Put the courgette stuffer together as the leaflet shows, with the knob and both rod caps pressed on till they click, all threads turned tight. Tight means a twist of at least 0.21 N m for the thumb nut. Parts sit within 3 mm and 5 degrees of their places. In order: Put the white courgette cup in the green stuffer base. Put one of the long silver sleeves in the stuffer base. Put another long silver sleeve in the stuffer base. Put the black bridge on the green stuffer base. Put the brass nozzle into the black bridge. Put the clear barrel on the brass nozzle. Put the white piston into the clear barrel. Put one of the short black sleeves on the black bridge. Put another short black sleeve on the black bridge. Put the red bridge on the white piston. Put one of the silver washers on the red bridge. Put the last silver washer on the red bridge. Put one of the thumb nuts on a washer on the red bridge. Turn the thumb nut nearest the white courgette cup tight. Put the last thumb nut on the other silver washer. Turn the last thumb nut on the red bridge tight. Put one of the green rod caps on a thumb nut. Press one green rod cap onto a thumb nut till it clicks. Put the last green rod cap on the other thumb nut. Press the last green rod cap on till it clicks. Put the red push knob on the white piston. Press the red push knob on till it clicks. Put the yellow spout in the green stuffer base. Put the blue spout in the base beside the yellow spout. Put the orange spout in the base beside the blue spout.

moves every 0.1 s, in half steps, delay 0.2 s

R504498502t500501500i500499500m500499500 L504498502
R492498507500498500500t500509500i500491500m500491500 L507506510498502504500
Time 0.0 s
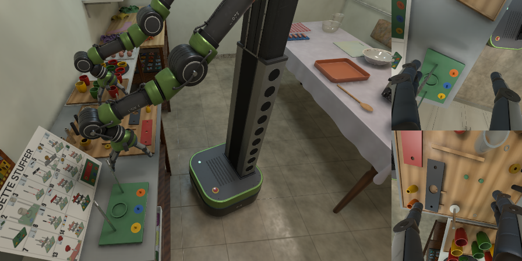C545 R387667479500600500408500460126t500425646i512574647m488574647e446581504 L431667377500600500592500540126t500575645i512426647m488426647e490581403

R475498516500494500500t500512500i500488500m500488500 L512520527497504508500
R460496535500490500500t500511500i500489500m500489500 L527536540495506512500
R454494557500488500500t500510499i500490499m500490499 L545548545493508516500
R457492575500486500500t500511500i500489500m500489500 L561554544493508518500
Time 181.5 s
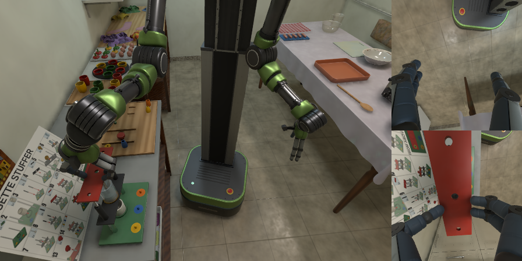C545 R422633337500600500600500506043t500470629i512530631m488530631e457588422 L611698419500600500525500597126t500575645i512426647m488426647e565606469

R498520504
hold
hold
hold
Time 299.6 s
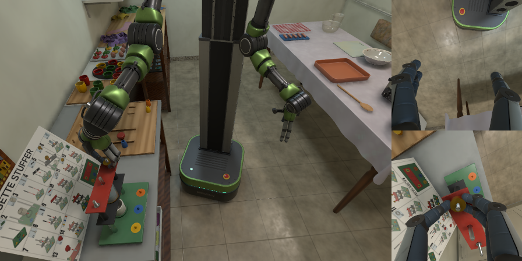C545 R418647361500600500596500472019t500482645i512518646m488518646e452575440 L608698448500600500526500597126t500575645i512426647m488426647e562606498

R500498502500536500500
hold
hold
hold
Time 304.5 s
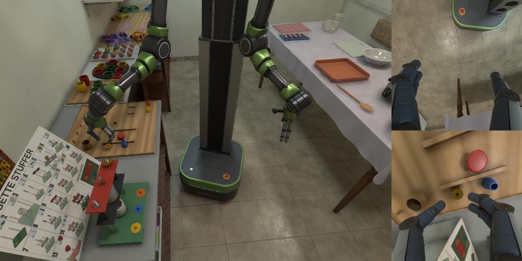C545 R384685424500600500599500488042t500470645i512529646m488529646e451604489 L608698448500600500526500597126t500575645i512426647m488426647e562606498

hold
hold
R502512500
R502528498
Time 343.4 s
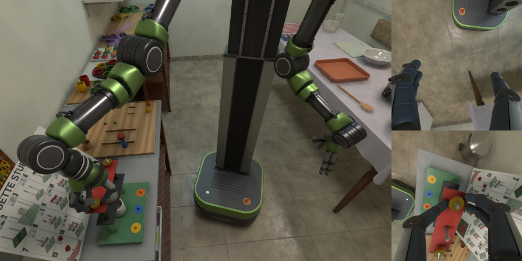C545 R421645323483598489417480449031t500475645i512523646m488524647e457569395 L637698400500600500526500597126t500575645i512426647m488426647e591606450

R500496506502352500500
R500496506502352500500
R498498506502352500500
R498498504502354500500
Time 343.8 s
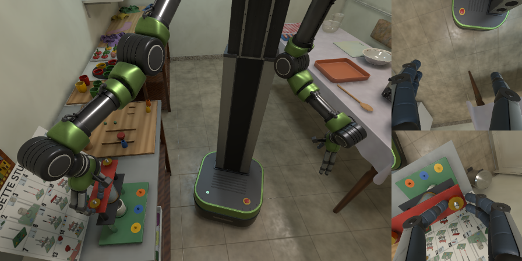C545 R421645324498598480491480402031t500475645i512524646m488524647e459568393 L637698400500600500526500597126t500575645i512426647m488426647e591606450

R498498504502354502500
R498498502502354502500
R498500502500352502500
R498500500500352502500
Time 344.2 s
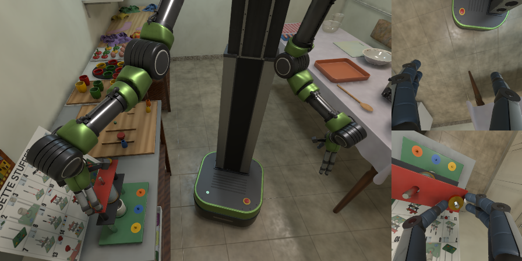C545 R421645323512598484558480421031t500475645i512524646m488524647e462572394 L637698400500600500526500597126t500575645i512426647m488426647e591606450

R500500500500360502500
R500498502500400502500
R498498502500444502500
R500498502
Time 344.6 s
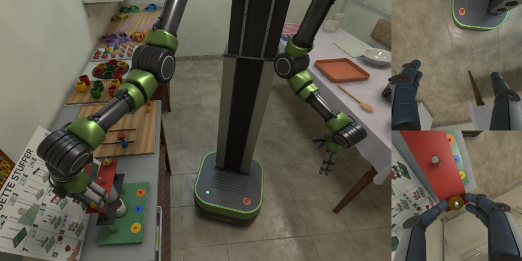C545 R421645323520598497597480487031t500475645i512524646m488524647e465578399 L637698400500600500526500597126t500575645i512426647m488426647e591606450

hold
hold
hold
Rt500504500i500496500m500495500
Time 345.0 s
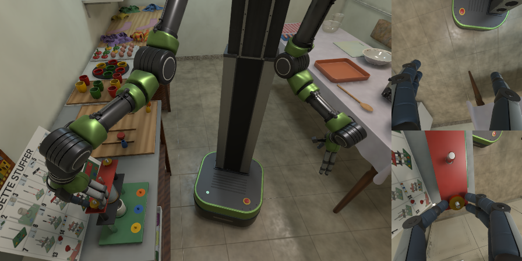C545 R420645323519598500598481502031t500475645i512524646m488524647e465580401 L637698400500600500526500597126t500575645i512426647m488426647e591606450

R502500502500502500500
R502500502500504500500t500504500i500496500m500495500
R502500502500508500500t500499500i500496500m500495500
R502498504500516500500i500496500m500495500
R502498504500528500500i500499500m500498500
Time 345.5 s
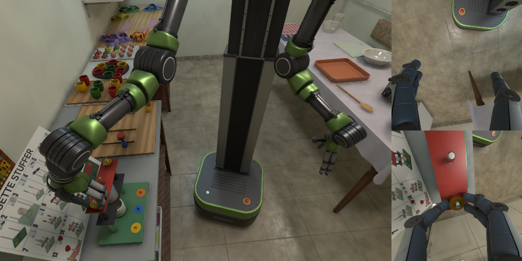C545 R420646323519598500598481501025t500478645i512520646m488520647e465580401 L637698400500600500526500597126t500575645i512426647m488426647e591606450

R502500506500564500500t500505499i500499499m500498499
R502500506500600500500t500510498i500497499m500495498
R502498506500628500500t500513496i500493498m500492497
R504498506500640500500
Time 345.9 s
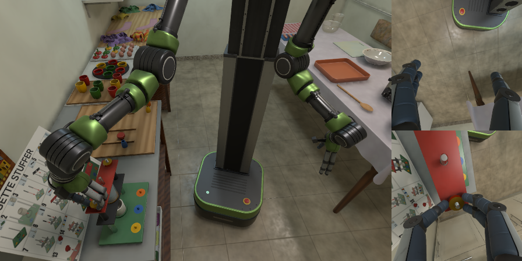C545 R421646323519598497597481486024t500477645i512518646m488518647e465579400 L637698400500600500526500597126t500575645i512426647m488426647e591606450

R506498506502644500500i500493498m500491497
R506496506502646500500t500510497
R508496505502646500500
R508496505502646500500
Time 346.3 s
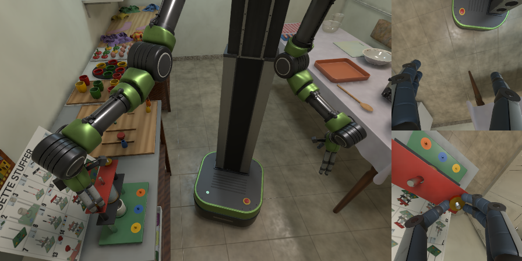C545 R421646324512598484562480424020t500480645i512517646m488518646e463574396 L637697400500600500526500597126t500575645i512426647m488426647e591606450

R508496503502646500500
R508496503500646498500
R508496501500648498500
R508496501500648498500
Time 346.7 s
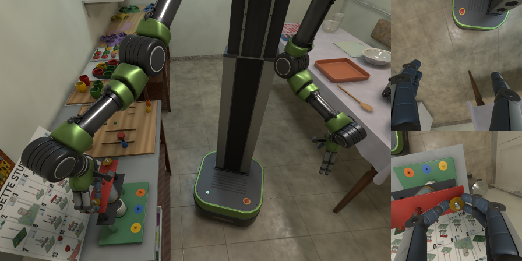C545 R421646324497598481487480403020t500480645i512517646m488517646e459568392 L637698400500600500526500597126t500575645i512426647m488426647e591606450

R506496498500648498500
R506496498500646498500
R504496498500646498500
R504496498498646498500
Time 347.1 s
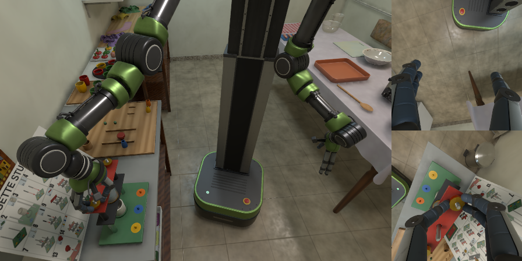C545 R421646324484598489420480444020t500480645i512517646m488517646e457568394 L637697400500600500526500597126t500575645i512426647m488426647e591606450

R504496496498648500500
R502496496498648500500
R502496498498648500500
R500496498498646498500
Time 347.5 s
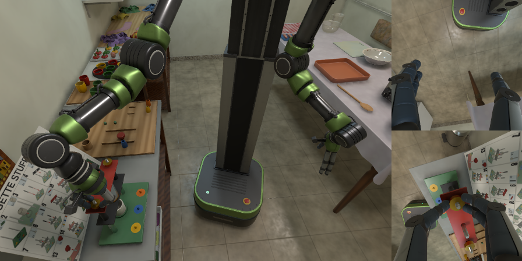C545 R421646323481598504404480520020t500480645i512517646m488518647e458574398 L637698400500600500526500597126t500575645i512426647m488426647e591606450

R500496498498646498500
R498496500498646500500
R498496500498646500500
R498496500498638502500
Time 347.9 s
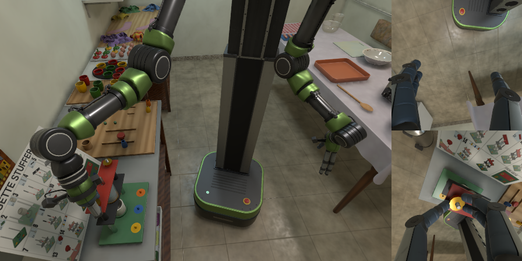C545 R421646323490598517450480584020t500480645i512517646m488518647e461580403 L637698400500600500526500597126t500575645i512426647m488426647e591606450

R500496500498600500500
R500496500498558502500
R502496500
hold
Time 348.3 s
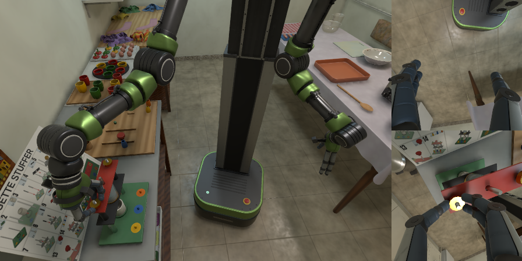C545 R421646323504598519521480596020t500480645i512517646m488517647e464583405 L637698400500600500526500597126t500575645i512426647m488426647e591606450

hold
hold
hold
R502496502500498500500t500504499i500496499m500495499
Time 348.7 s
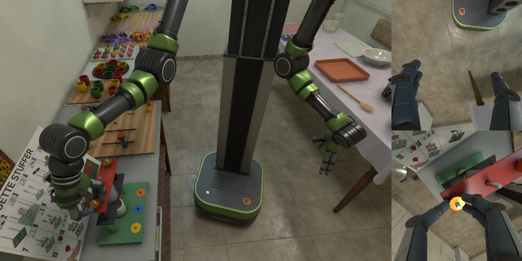C545 R421646323506598518531481593020t500480645i512517646m488518647e465583405 L637698400500600500526500597126t500575645i512426647m488426647e591606450

R502496502500496500500t500499500i500499500m500499500
R502496500500486500500t500498500i500501500m500501500
R502496500500470500500t500497500i500503500m500503500
R504498502500434500500t500497500i500504500m500504500
R506498502500396498500t500498500
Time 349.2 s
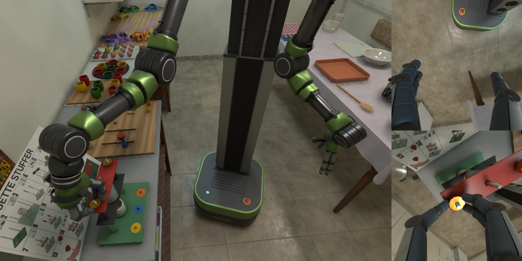C545 R421646323505598518529481594023t500478645i512518647m488519647e465583405 L637698400500600500526500597126t500575645i512426647m488426647e591606450

R506498504500370498500i500503500m500503500
R506496502498358500500
R506498502498352500500t500499500i500502500
R506496502498350500500
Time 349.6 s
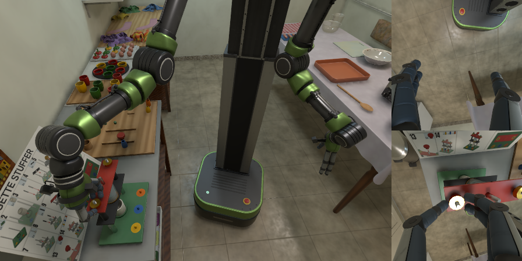C545 R421645323496598520483480596029t500476645i512522647m488522647e463582404 L637698400500600500526500597126t500575645i512426647m488426647e591606450

R506496504500350498500
R506496504500352498500
R504498506500352498500
R504498506500352498500
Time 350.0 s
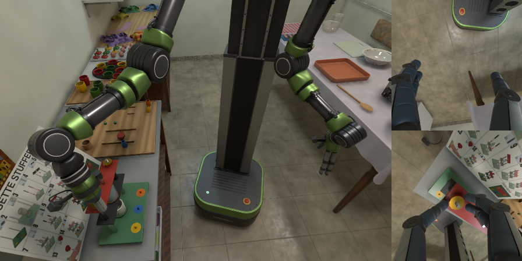C545 R421645323482598509412480543031t500475645i512524647m488524647e459576400 L637698400500600500526500597126t500575645i512426647m488426647e591606450

R504496506500350498500
R501496508500350498500
R501496508502350498500
R502496506502352498500
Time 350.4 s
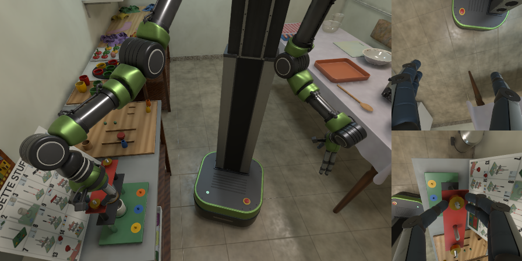C545 R421645323480598494406480474031t500475645i512524647m488524647e458571396 L637698400500600500526500597126t500575645i512426647m488426647e591606450

R502496506502352500500
R500496506502352500500
R498498506502350500500
R498498504502350500500
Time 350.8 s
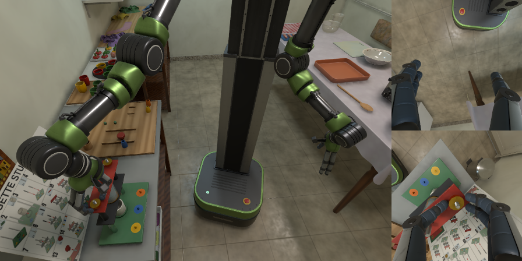C545 R421645324491598482456480412031t500475645i512524647m488524647e458567393 L637698400500600500526500597126t500575645i512426647m488426647e591606450

R498498504502350500500
R498498502502352502500
R498496502502352502500
R498498502502352502500
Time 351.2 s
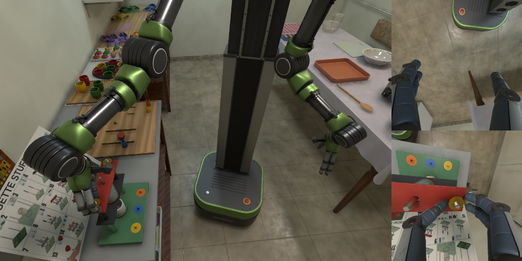C545 R421645324508598481536480409031t500475645i512524647m488524647e461571394 L637698400500600500526500597126t500575645i512426647m488426647e591606450

R500498500502350506500
R500500500501350512500
R502502500499350518500
R504502500494352524500
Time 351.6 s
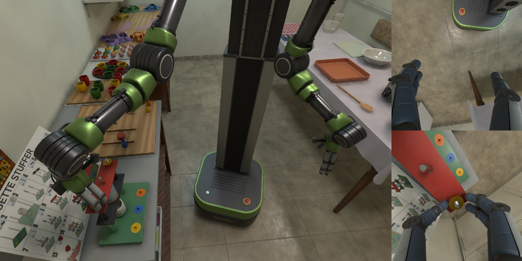C545 R421645323518598493592480465031t500475645i512524647m488524647e464577398 L637698400500600500526500597126t500575645i512426647m488426647e591606450

R504502502488352525500
R504500502484360525500
R500498502487398519500
hold
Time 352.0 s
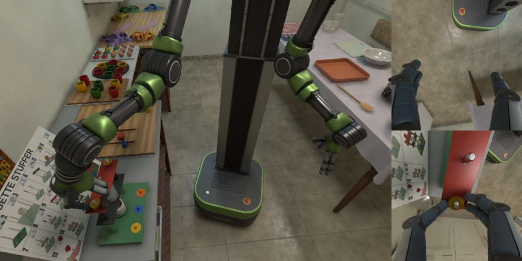C545 R421646323509600504588490546031t500475645i512524647m488524647e469587407 L637698400500600500526500597126t500575645i512426647m488426647e591606450

R498498502
hold
hold
hold
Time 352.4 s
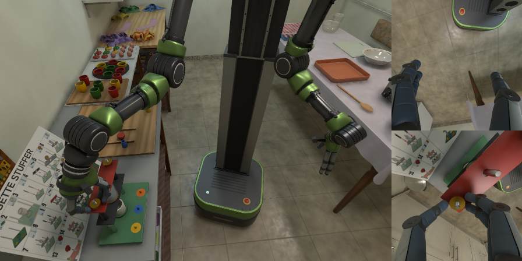C545 R421646323500600500560500580031t500475645i512524647m488524647e471592414 L637698400500600500526500597126t500575645i512426647m488426647e591606450

Rt500504501i500495500m500494500
R500498504
R500500504500502500500t500505500i500495500m500494499
R500500504500504500500t500506500i500495500m500493500
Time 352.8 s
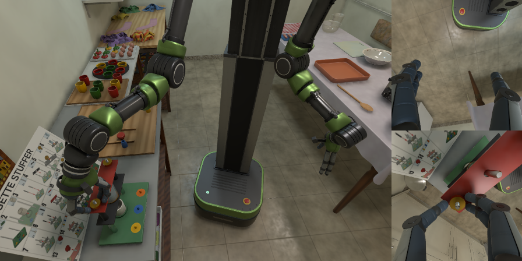C545 R421646323500600500560500580030t500476645i512523647m488523647e471592414 L637698400500600500526500597126t500575645i512426647m488426647e591606450

R500500502500506500500t500501500i500494500m500498500
R500498502500514500500t500508497i500494498m500494498
R500500502500546500500t500516493i500489495m500488495
R500500504500578500500t500520491i500486494m500485493
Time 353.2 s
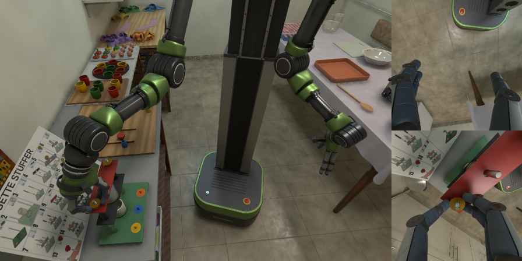C545 R421646323500600500561500579022t500479646i512519647m488518648e471592414 L637698400500600500526500597126t500575645i512426647m488426647e591606450

R500498504500604500500m500486494
R500498504500616500500m500486495
R500496504500620502500t500519492i500485494m500485494
R502496504500622502500t500520492m500484494
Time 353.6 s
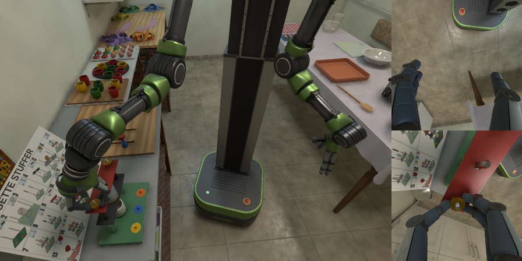C545 R421646323501600500584499554019t500481645i512518646m488516646e472591411 L637698400500600500526500597126t500575645i512426647m488426647e591606450

R502496504500622502500
R502496504500616502500t500521491i500484494
R500496504502584502500
hold
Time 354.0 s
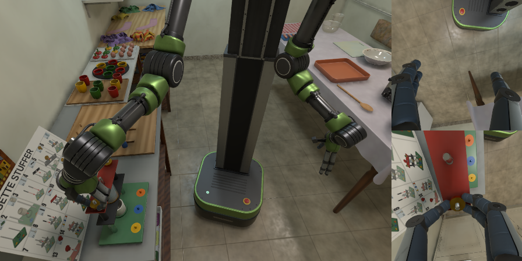C545 R421646323501600500599499489019t500481645i512518646m488517646e471583402 L637698400500600500526500597126t500575645i512426647m488426647e591606450

hold
hold
hold
R502496504500502500500
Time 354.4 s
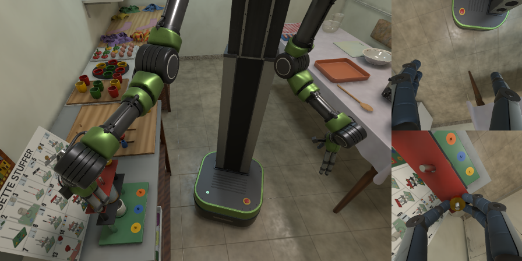C545 R421646323500600500589500455019t500481645i512518646m488517646e468575395 L637698400500600500526500597126t500575645i512426647m488426647e591606450

hold
hold
R502496504500530500500
R502496504498554500500
R502496504500552500500
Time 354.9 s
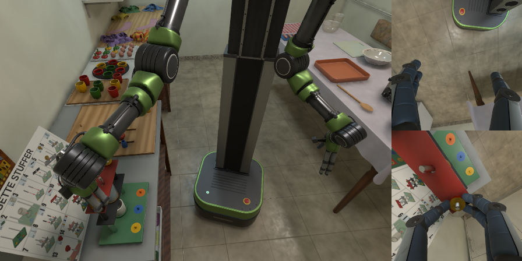C545 R421646324500600500587500451019t500481645i512518646m488517646e468574394 L637698400500600500526500597126t500575645i512426647m488426647e591606450

hold
R502496504500514500500
hold
hold
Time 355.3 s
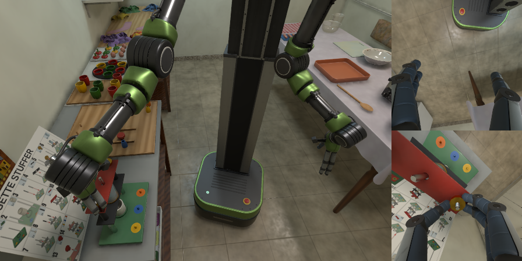C545 R420646324500600500575500434019t500481645i512518646m488517647e466568390 L637698400500600500526500597126t500575645i512426647m488426647e591606450

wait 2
Rt500516494i500487495m500487495
R502496504500498500500t500505499i500496499m500495499
R502496504500488500500t500499500i500501500m500501500
R502496504500472502500t500498500i500502500m500502500
R502498502500438500500t500497500i500503500m500503500
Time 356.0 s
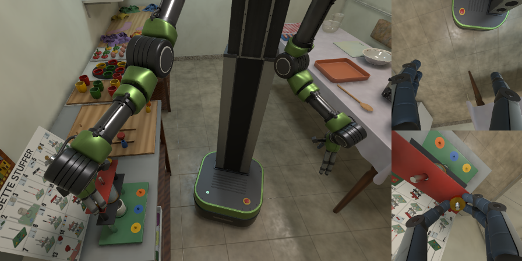C545 R421646324500600500574499433020t500480645i512518646m488517647e465567389 L637698400500600500526500597126t500575645i512426647m488426647e591606450

R502498502500402500500t500497500i500503500m500503500
R500496502500378500500
R500496504500366502500i500502500m500504500
R500496504498362502500
